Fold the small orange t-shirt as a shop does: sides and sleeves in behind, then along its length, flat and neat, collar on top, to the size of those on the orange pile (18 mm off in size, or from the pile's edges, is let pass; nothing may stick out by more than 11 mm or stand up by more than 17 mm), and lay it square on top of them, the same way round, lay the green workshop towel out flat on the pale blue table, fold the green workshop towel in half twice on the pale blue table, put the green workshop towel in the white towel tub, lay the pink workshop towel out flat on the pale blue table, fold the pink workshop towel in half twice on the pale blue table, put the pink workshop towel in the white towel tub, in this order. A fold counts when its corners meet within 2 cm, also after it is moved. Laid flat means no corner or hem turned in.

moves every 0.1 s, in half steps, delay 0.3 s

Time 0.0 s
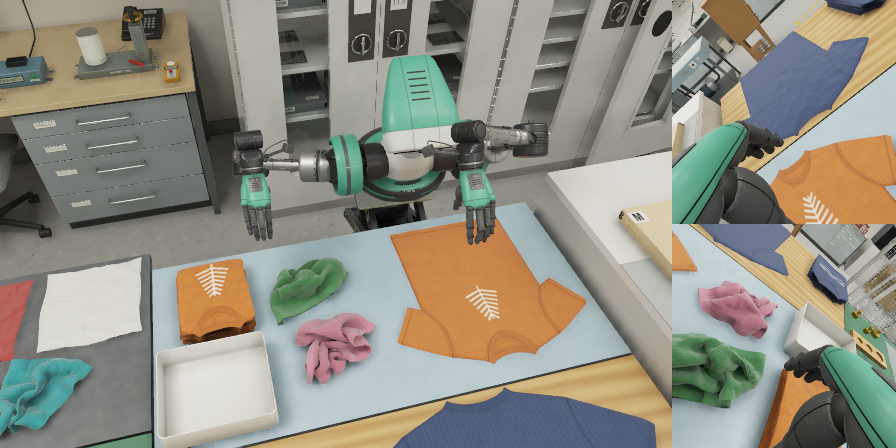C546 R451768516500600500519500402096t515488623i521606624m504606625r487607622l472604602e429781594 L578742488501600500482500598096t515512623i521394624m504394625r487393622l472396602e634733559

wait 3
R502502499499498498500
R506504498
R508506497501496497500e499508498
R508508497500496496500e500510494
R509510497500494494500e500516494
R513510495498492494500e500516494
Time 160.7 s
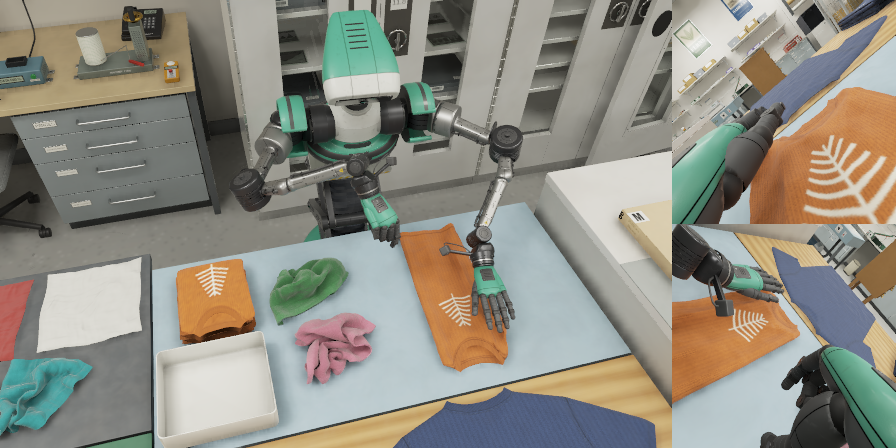C546 R533778510500600500560500420032t515515624i515580626m506544574r490540566l479539560e440761540 L599816471503589455494545589030t555396574i527356597m504347602r483355598l460377585e629760589

hold
L500502500
L500506500
L501510497
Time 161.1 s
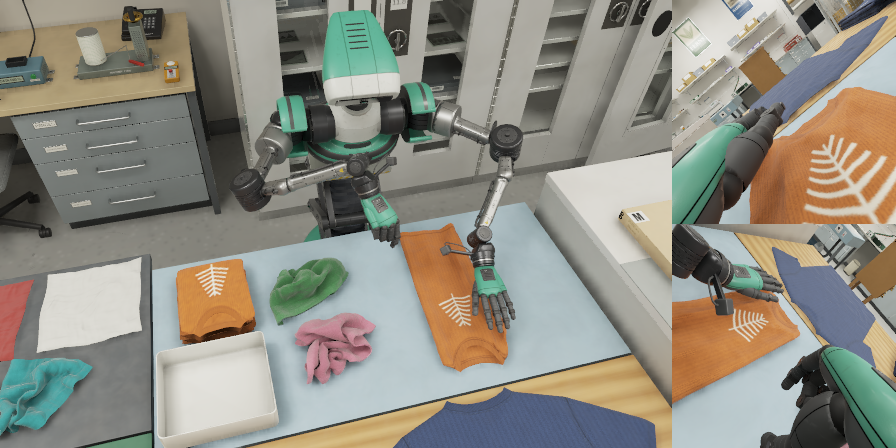C546 R533778510500600500560500420032t515515624i515580626m506544574r490540566l479539560e440761540 L599817471503589455494545589030t555396574i527356597m504347602r483355598l460377585e629759589

L501512497
L501512497
L501510497
L501510497
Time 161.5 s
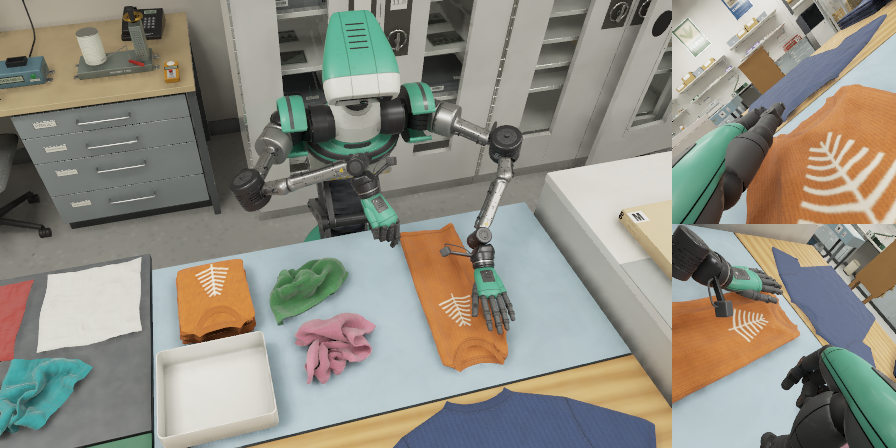C546 R533778510500600500560500420032t515515624i515580626m506544574r490540566l479539560e440761540 L599818471503589455494545589030t555396574i527356597m504347602r483355598l460377585e629760589

L501510497
L502512499
L502512499
L502512499499500498500
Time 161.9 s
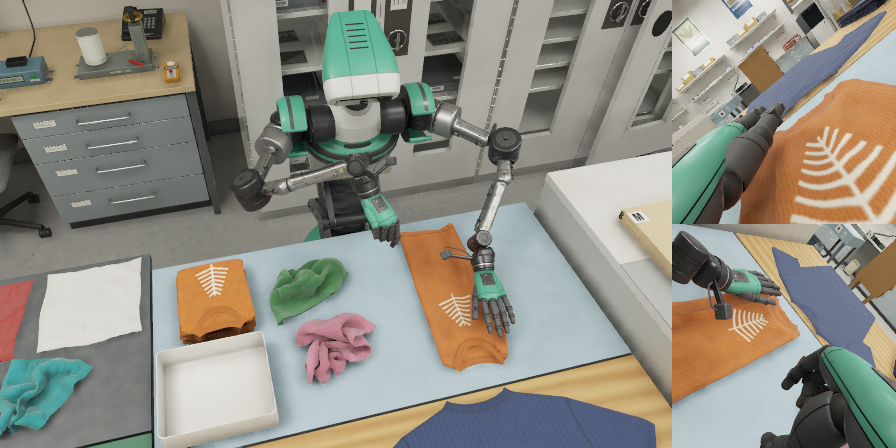C546 R533778510500600500560500420032t515515624i515580626m506544574r490540566l479539560e440761540 L599821470503589455494545589030t555396574i527356597m504347602r483355598l460377585e628762588

L501510497
L501510497
L501510497
L502512499
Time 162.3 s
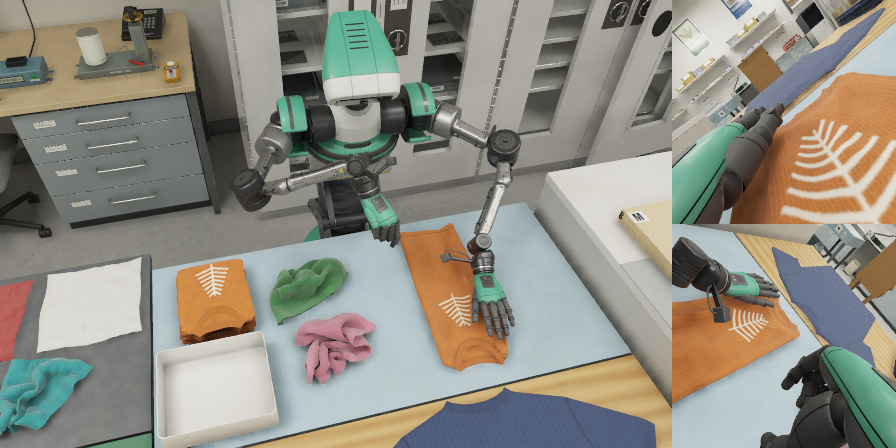C546 R533778510500600500560500420032t515515624i515580626m506544574r490540566l479539560e440761540 L600823470503589455494545589030t555396574i527356597m504347602r483355598l460377585e628763588

L502512499
L501510497
L503510497
L501512497
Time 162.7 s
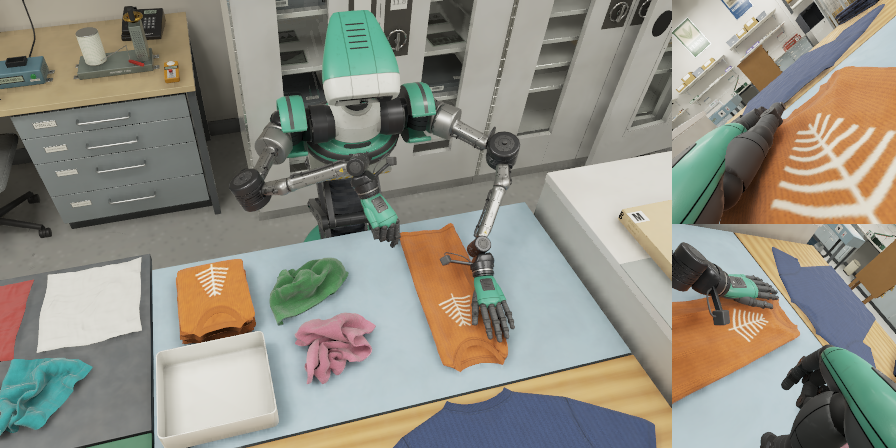C546 R533778510500600500560500420032t515515624i515580626m506544574r490540566l479539560e440761540 L600826469503589455494545589030t555396574i527356597m504347602r483355598l460377585e627765587

L502512499
L499510498
L501510497
L501512497
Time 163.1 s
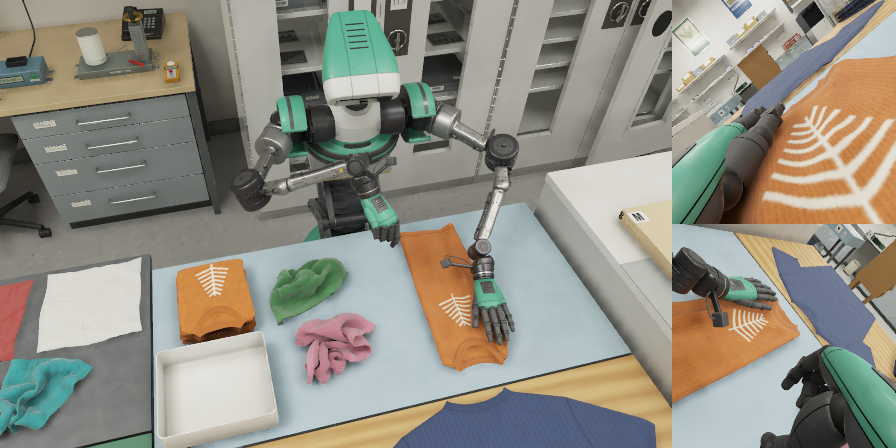C546 R533778510500600500560500420032t515515624i515580626m506544574r490540566l479539560e440761540 L601828469503589455494545589030t555396574i527356597m504347602r483355598l460377585e627766587

L504510499
L502504499
hold
hold
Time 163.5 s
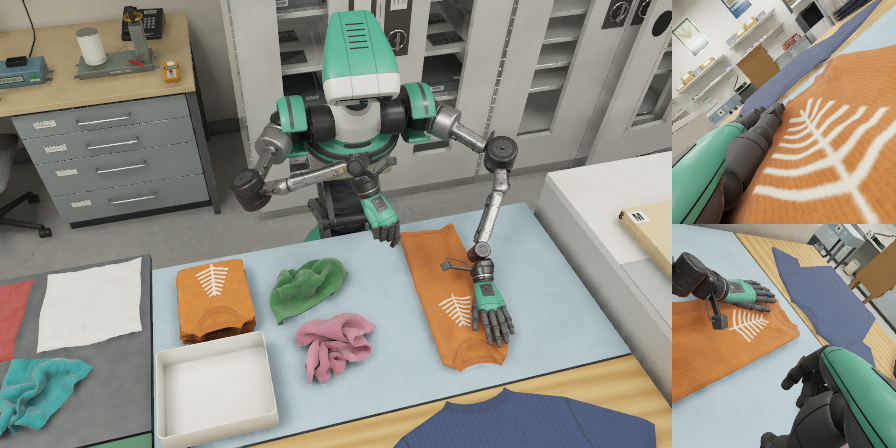C546 R533778510500600500560500420032t515515624i515580626m506544574r490540566l479539560e440761540 L601830468503589455494545589030t555396574i527356597m504347602r483355598l460377585e626768586

hold
L500504500
L500510500
L501514502
L501514502
L501514502
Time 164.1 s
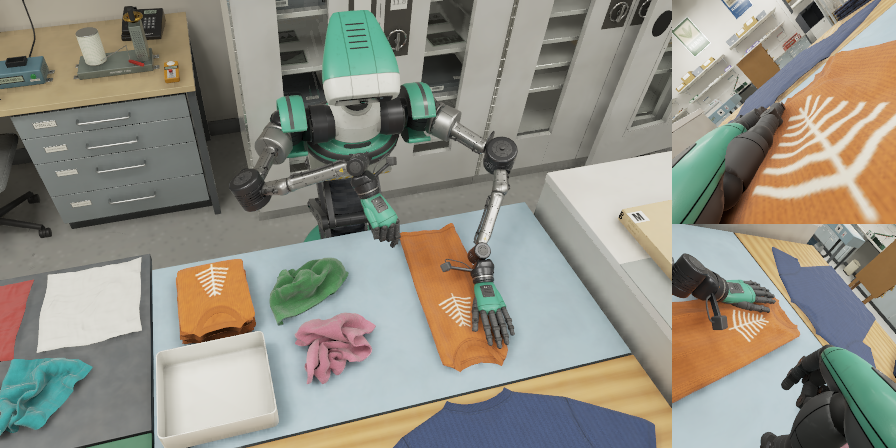C546 R533778510500600500560500420032t515515624i515580626m506544574r490540566l479539560e440761540 L601831468503589455494545589030t555396574i527356597m504347602r483355598l460377585e626769586

L498512501
L498510501
L500512500i500501500
L500512500t501500500
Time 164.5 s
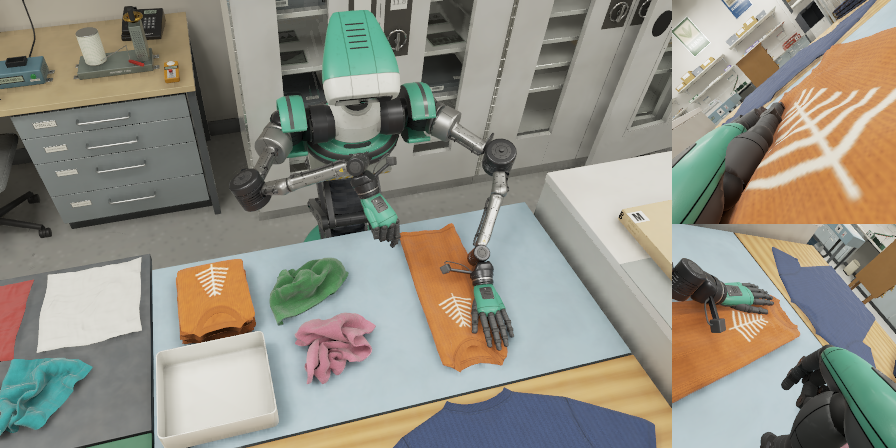C546 R533778510500600500560500420032t515515624i515580626m506544574r490540566l479539560e440761540 L601833468503589455494546589029t555396574i527356597m504347602r483355597l460377585e626770586

L499514503
L501514502
L503514501
L502516499t501501501
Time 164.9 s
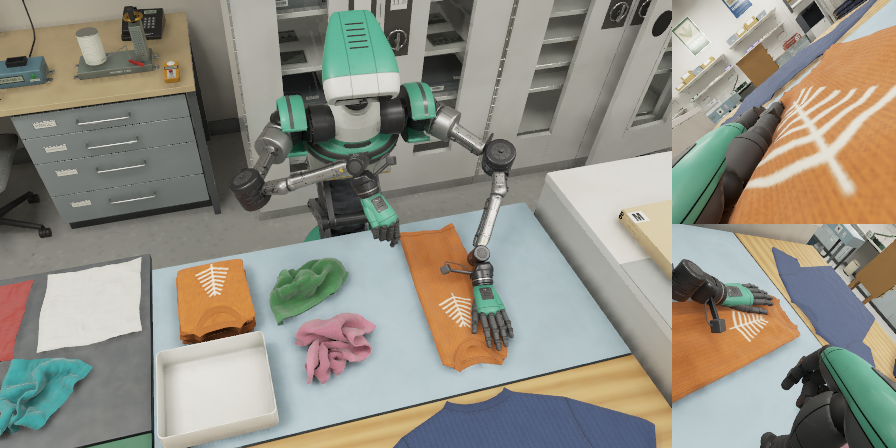C546 R533778510500600500560500420032t515515624i515580626m506544574r490540566l479539560e440761540 L601834468503589454493546589029t556396574i527357597m504347602r483355597l460377585e625771586

hold
hold
Lt500501502
hold
L503518501
L503518501t501501501
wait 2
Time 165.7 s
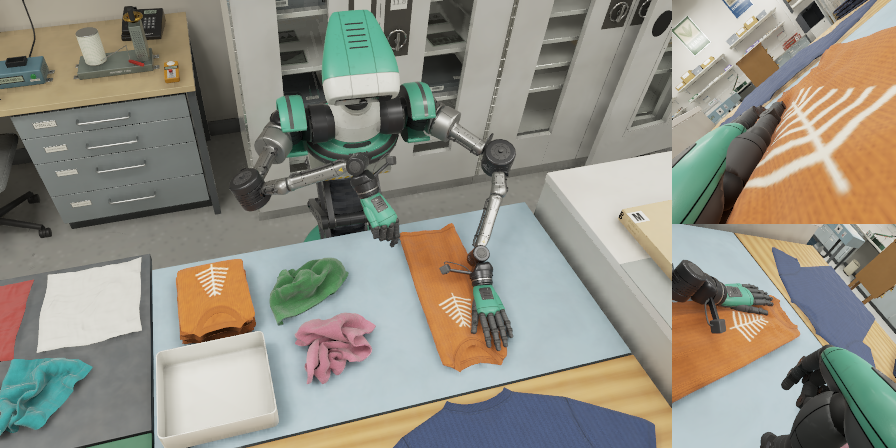C546 R533778510500600500560500420032t515515624i515580626m506544574r490540566l479539560e440761540 L601834468503589455493546589029t556396574i527357597m504347602r483355597l460377585e625771586

hold
L502498499
L502492499
L500478500t500501501
L498464501
L499456503
L498462505t500499499
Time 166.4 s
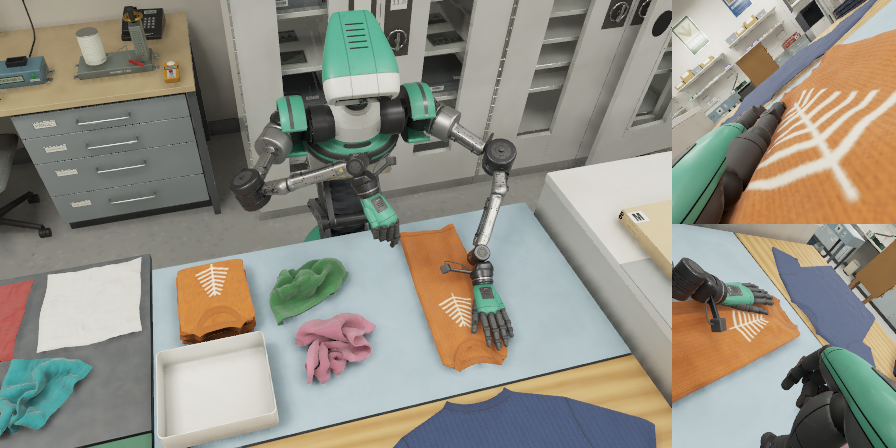C546 R533778510500600500560500420032t515515624i515580626m506544574r490540566l479539560e440761540 L601833468503589455493545589030t557397575i527357597m504347602r483355597l460377585e626769586

L497472514
L494478525t499499499
L494482543e523486532
L490484553e527486539
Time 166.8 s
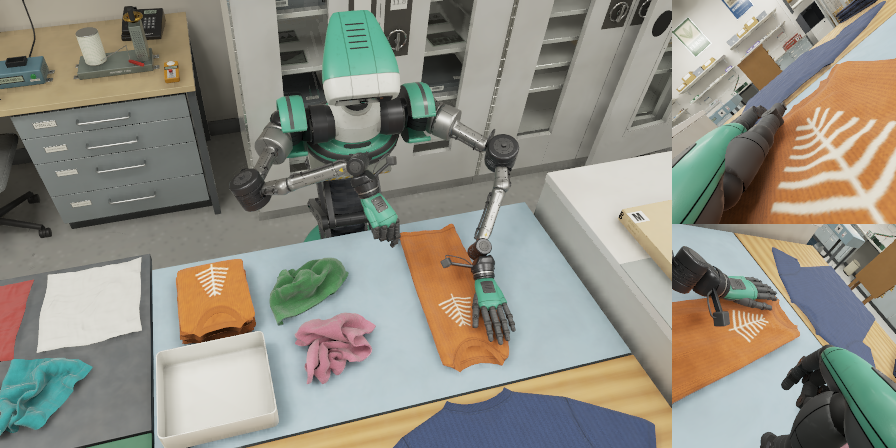C546 R533778510500600500560500420032t515515624i515580626m506544574r490540566l479539560e440761540 L601825469503589455494545589030t557397575i527357597m504347602r483355598l460377585e628765588

L488490560e527490543
L488496560
L491496550
L492500541502502499500
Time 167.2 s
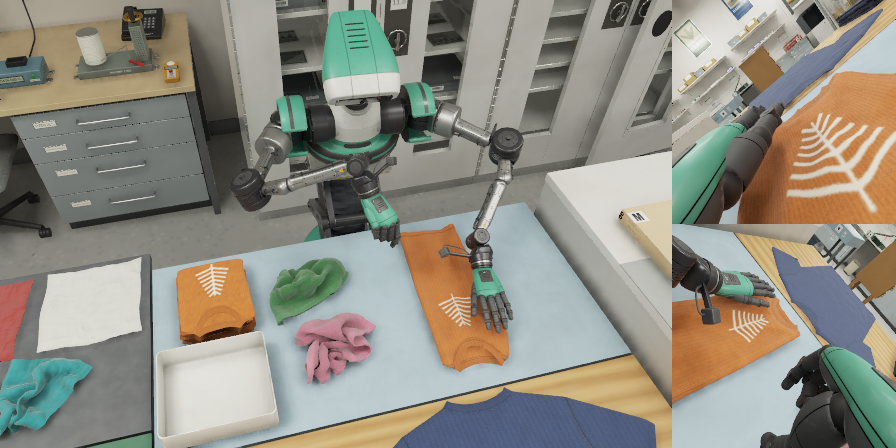C546 R533778510500600500560500420032t515515624i515580626m506544574r490540566l479539560e440761540 L599822477504589454494546589029t555396574i527357597m504347602r483355597l460377585e633763595

L496498523
hold
hold
hold
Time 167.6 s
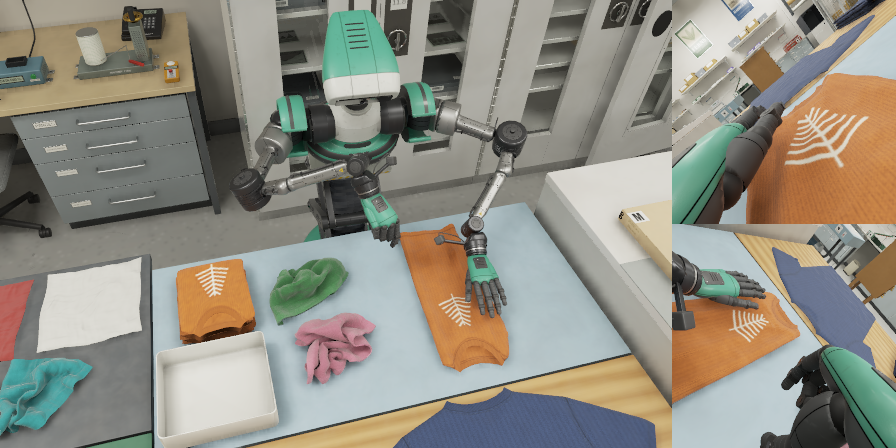C546 R533778510500600500560500420032t515515624i515580626m506544574r490540566l479539560e440761540 L597821487504589455494546589029t555396574i527357597m504347602r483355598l460377585e636763601

hold
L499500509
L498500518
L496502529
